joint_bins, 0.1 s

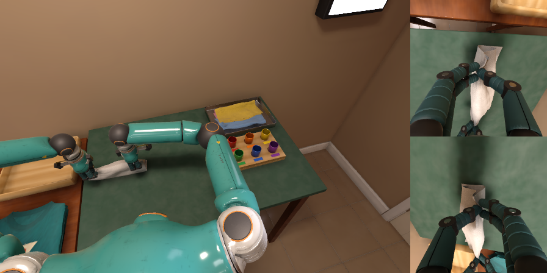R joints 101 26 -69 91 75 -92 -100, 483 63 931, 20 2 -98, -98 -8 -20, 0, tips 0 -3 145, 12 8 147, -12 8 146. L joints 127 74 -118 117 -87 58 67, 477 241 928, 19 2 -98, 98 6 19, 0, tips 0 6 144, 12 -6 146, -12 -6 145. Torso joints 448. Base. Camera -84 -126 1685, 65 -12 -75, -20 -98 -1

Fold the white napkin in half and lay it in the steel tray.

126 128 127 131 127 129 131 0 128 128 128 128 128 128 128 128 128 126 129 127 132 124 126 132 1 128 128 128 128 128 128 128 128 128 128 128 128 128
